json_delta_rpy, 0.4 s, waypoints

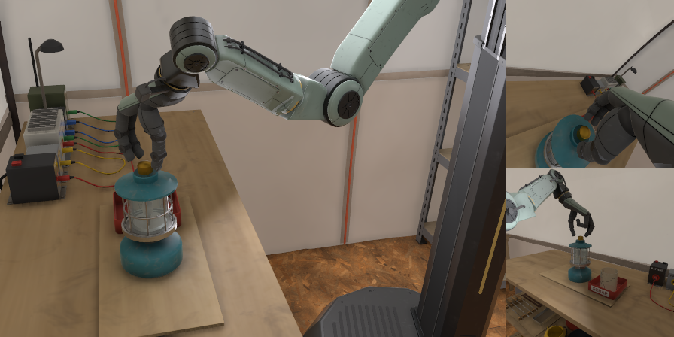R 650 299 253, 0 0 -100, 79 -62 0, 45, tips 19 24 149, 31 88 150, 8 88 150, -13 48 79. Base. Camera 407 1183 698, 4 -89 -46, -100 -6 2

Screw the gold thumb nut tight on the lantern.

{"arm": {"position": {"x": -16.6, "y": -6.8, "z": 50.3}, "rotation": {"roll": 0.0, "pitch": 0.0, "yaw": 12.8}, "grip": 0.63, "thumb": {"thumb_x": 0.4, "thumb_y": -15.3, "thumb_z": -0.5}, "index": {"index_x": 0.0, "index_y": 14.7, "index_z": 0.0}, "middle": {"middle_x": 0.0, "middle_y": 14.7, "middle_z": 0.1}, "ring": {"ring_x": 0.0, "ring_y": 0.5, "ring_z": 0.0}}, "base": {"forward": 0.6, "left": 0.0, "turn_left": 0.0}}
